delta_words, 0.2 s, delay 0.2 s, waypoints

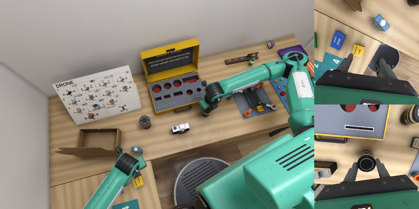R 207 1013 414, 0 100 1, 87 0 49, 52. L -171 946 81, 0 100 1, 87 0 49, 77. Base. Camera 1097, -7 91 40, 100 8 0

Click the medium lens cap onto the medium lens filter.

R right 0 tipaway 0 close 10 L left 1 tipaway 0 B500500500
